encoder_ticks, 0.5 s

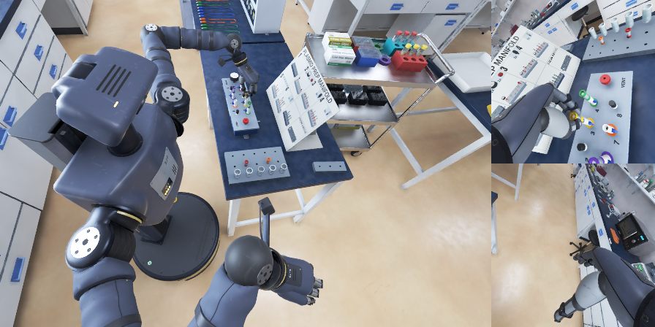R joints 105 53 -70 118 79 -98 62, 484 -200 1110, 0 0 -100, 100 0 0, 96, tips 15 -12 123, 21 106 124, 4 106 125, -13 107 122, -28 104 102. L joints 80 125 -85 107 123 -59 -52, 279 560 927, 0 0 -100, -90 44 0, 5, tips 15 -36 124, 24 -55 125, 6 -56 125, -10 -42 56, -22 -41 51. Torso joints 615. Base. Camera 349 -263 1663, -1 51 -86, 98 17 9
3242,2654,1250,3394,2951,935,2755,96,15,-12,123,21,106,124,4,106,125,-13,107,122,-28,104,102,2955,3465,1080,3269,3446,1372,1454,5,15,-36,124,24,-55,125,6,-56,125,-10,-42,56,-22,-41,51,615,0,0,2048

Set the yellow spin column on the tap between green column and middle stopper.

3243,2653,1250,3393,2952,934,2754,96,15,-12,123,21,106,124,4,106,125,-13,107,122,-28,104,102,2972,3463,1048,3268,3436,1385,1446,0,16,-46,121,23,-49,123,6,-51,123,-10,-42,56,-21,-41,51,614,0,0,2048
